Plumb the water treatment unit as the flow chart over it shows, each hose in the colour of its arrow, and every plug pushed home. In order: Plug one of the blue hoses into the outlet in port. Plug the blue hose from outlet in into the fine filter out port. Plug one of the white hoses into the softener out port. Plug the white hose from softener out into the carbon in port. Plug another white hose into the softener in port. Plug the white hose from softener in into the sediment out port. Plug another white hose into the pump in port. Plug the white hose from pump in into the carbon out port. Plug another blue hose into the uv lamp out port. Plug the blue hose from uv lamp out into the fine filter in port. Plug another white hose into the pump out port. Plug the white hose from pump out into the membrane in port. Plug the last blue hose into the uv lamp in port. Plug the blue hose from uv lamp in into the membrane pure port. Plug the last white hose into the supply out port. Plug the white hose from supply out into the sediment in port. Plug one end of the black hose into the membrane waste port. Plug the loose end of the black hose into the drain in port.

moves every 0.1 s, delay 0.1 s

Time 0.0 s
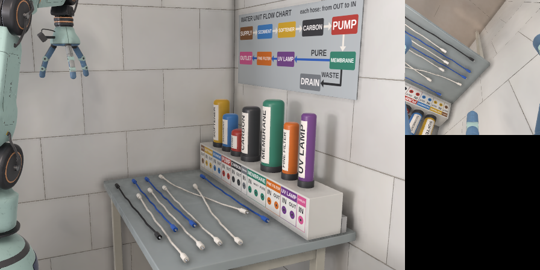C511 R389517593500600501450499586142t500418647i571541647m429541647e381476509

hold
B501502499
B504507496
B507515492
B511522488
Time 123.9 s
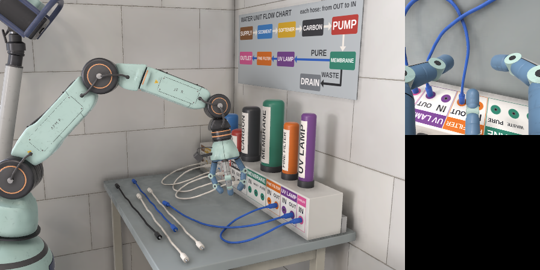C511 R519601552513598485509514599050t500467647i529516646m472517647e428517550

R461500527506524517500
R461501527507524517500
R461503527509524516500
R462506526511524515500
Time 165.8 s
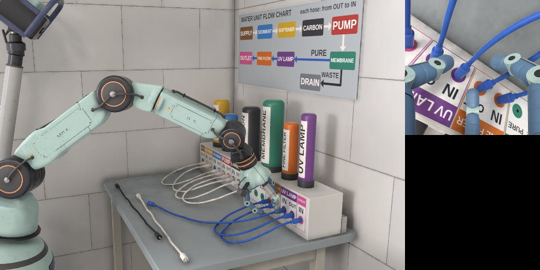C511 R550612546547588509459512591051t500467647i528516647m471517646e440529543

R457478510496517513500
R454482514496520516500m503499500
R451486518497522518500
R450489521499523519500
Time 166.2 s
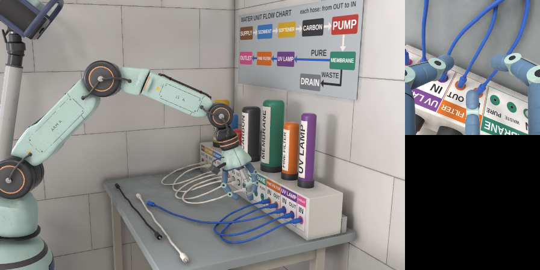C511 R531604550530595495482511598051t500467647i529516647m470517647e430519548

R451493523500522518500
R450496524501522518500
R450498526503522519500
R451499526505523519500
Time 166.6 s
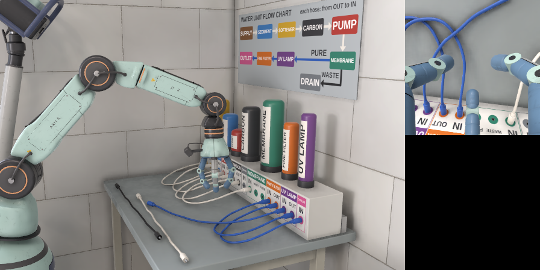C511 R508601560502600490511509599051t500467647i529516647m471517647e425515552

R451502526506523518500
R450504526507522517500
R451506526508522516500
R451510526510522516500
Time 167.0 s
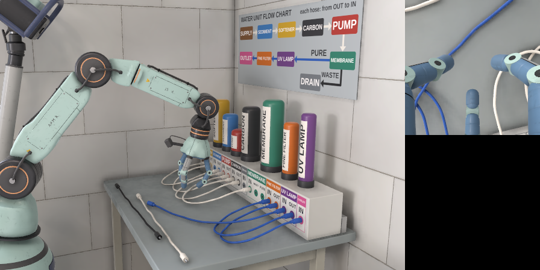C511 R486602571476597503541507591051t500467647i529516647m471517647e422513553

R453516525511522515500
R457522523512522514500
R469523517510518511500
R482522510507512507500
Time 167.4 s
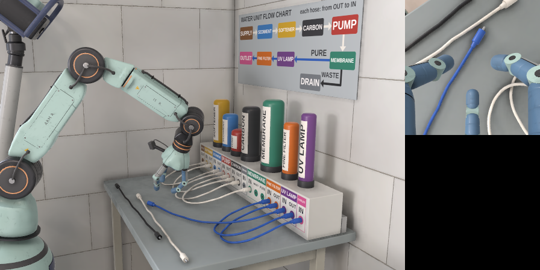C511 R467610581462588527566506575051t500467647i529516647m471517647e418510552

R492515505504506504500
hold
R499501500501501500500
hold
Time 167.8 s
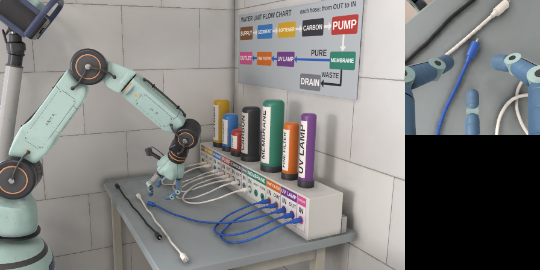C511 R464615583460585534572506570051t500467647i529516647m471517647e419511552

hold
R492503508t500505500i495498500m504498500
R485508515i495497500m504497500
R486513515t500505500m504497500
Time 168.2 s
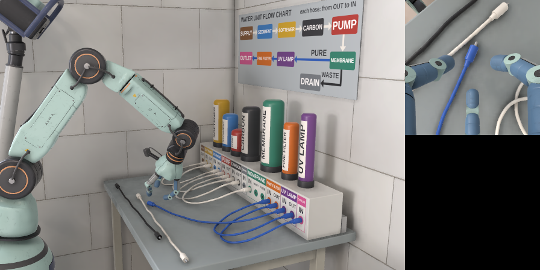C511 R461616585460585535572505569047t500469647i527516647m472516647e418510552

R492517510t500505500i495497500m504497500
R498517505t500505500i495497500m505498500
R501514503t500505500i495497500m505498500
R502510503t500505500i495497500m505498500
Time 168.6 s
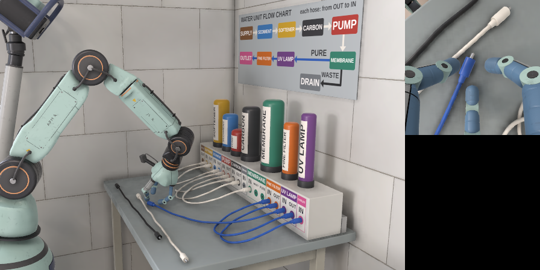C511 R458622589460585535572505569034t500475647i521512647m477513647e419512554

R503508503t500505500i495497500m504497500
R502511502500500500500t500505500i495497500m504497500
R500514500t500505500i495497500m504498500
R500512500t500500499i495497500m501499502
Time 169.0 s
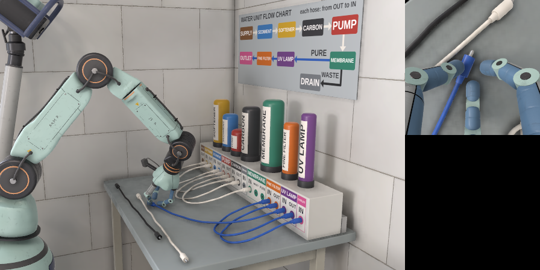C511 R459626590460585535572505569019t500481647i516509647m488508644e422514555

R499508501t500499500i495497500m493502504
Ri495497500
Ri495497499
Rt500506498i490495495m499498501
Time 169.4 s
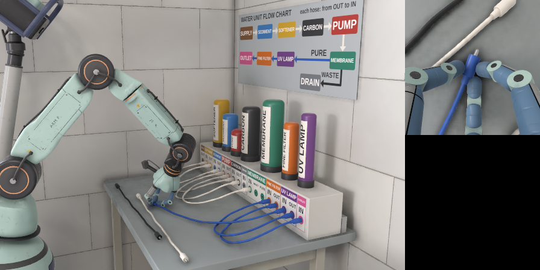C511 R460627590460585535572505569012t500481646i511507648m494506642e423515555

Rt500520490i474485480m516488489
Rt500532479i463478462m528481473
Rt500535475i464477459m531480467
Rt500534476i465477461
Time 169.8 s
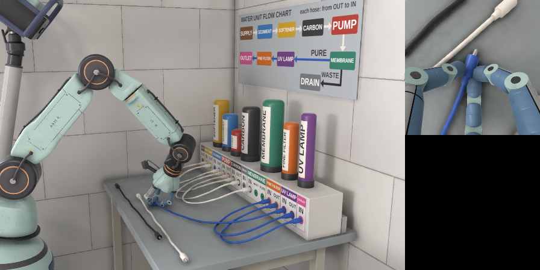C511 R459628590460585535572506569006t500482645i505505645m495505642e423515555

Rt500533477
R500502501m530479468
R501491501500501500500
R504477499500505500500
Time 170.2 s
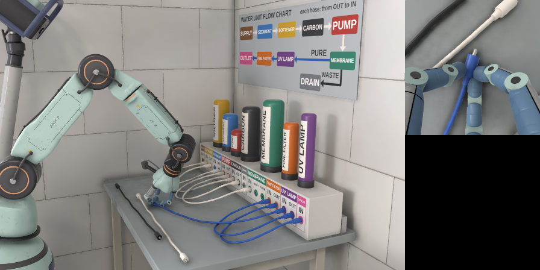C511 R459627590460585535572506569005t500483644i505506645m496506642e423515555

R511466495499515500500t500531480i468477465m528480471
R518465492498524501500t500526485i473480473m523483478
R526470489498528502500t500524487i475481477m521484482
R532477487499529501500m521484481
